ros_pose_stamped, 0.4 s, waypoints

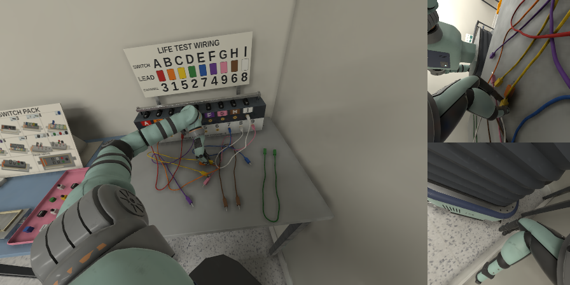R 57 -299 383, -21 -43 -88, 50 72 -47, 81, tips 13 -10 103, 18 89 104, 3 90 105. L 390 369 867, 24 -32 -92, 80 61 0, 3, tips 12 -28 105, 13 -49 106, 5 -37 57. Base. Head 41 37. Camera 138 58 1346, 51 52 -69, 65 -76 -10
right_pose: {position: {x: 0.0569, y: -0.2991, z: 0.3829}, orientation: {x: -0.281, y: -0.928, z: 0.242, w: 0.040}}
right_gripper: {position: 0.0806}
right_thumb: {thumb_x: 0.0126, thumb_y: -0.0104, thumb_z: 0.1033}
right_index: {index_x: 0.0178, index_y: 0.0890, index_z: 0.1043}
right_middle: {middle_x: 0.0034, middle_y: 0.0897, middle_z: 0.1053}
left_pose: {position: {x: 0.3902, y: 0.3692, z: 0.8670}, orientation: {x: 0.434, y: 0.878, z: -0.091, w: 0.180}}
left_gripper: {position: 0.0026}
left_thumb: {thumb_x: 0.0122, thumb_y: -0.0280, thumb_z: 0.1047}
left_index: {index_x: 0.0133, index_y: -0.0492, index_z: 0.1055}
left_middle: {middle_x: 0.0051, middle_y: -0.0372, middle_z: 0.0568}
base: {forward: 0.0000, left: 0.0000, turn_left: 0.000}
head: {pan: 0.712, tilt: 0.640}

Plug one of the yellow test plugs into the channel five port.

right_pose: {position: {x: 0.0571, y: -0.2992, z: 0.3828}, orientation: {x: -0.281, y: -0.928, z: 0.242, w: 0.041}}
right_thumb: {thumb_x: 0.0126, thumb_y: -0.0103, thumb_z: 0.1033}
right_middle: {middle_x: 0.0034, middle_y: 0.0896, middle_z: 0.1053}
left_pose: {position: {x: 0.3889, y: 0.3748, z: 0.8963}, orientation: {x: 0.424, y: 0.883, z: -0.090, w: 0.181}}
left_gripper: {position: 0.0001}
left_thumb: {thumb_x: 0.0132, thumb_y: -0.0375, thumb_z: 0.1016}
left_index: {index_x: 0.0142, index_y: -0.0407, index_z: 0.1027}
left_middle: {middle_x: 0.0051, middle_y: -0.0373, middle_z: 0.0538}
base: {forward: 0.0001, left: 0.0002, turn_left: 0.000}
